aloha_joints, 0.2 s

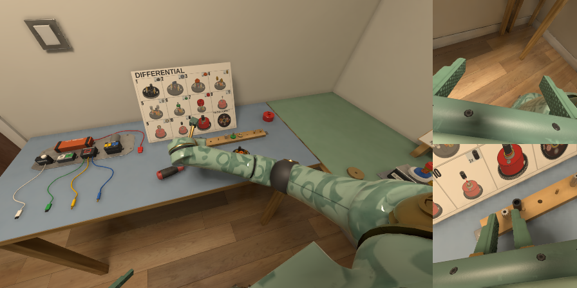R joints 52 19 -58 92 26 -110 -66, 626 -169 865, 73 -37 -57, -46 -89 -1, 20. L joints -16 44 -31 113 82 -19 126, 290 134 698, 45 -73 -52, -82 -57 9, 110. Torso joints 286. Base. Camera 159 -36 1324, 63 -32 -71, -45 -89 0
[-0.282, 0.773, -0.548, 1.972, 1.426, -0.332, 2.201, 1.00, 0.908, 0.324, -1.011, 1.606, 0.459, -1.920, -1.156, 0.19, 0.286, 0.000, 0.000, 0.000]

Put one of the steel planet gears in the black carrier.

[-0.283, 0.773, -0.548, 1.973, 1.425, -0.332, 2.201, 1.00, 0.934, 0.327, -1.036, 1.530, 0.438, -1.832, -1.173, 0.19, 0.286, 0.000, 0.000, 0.000]
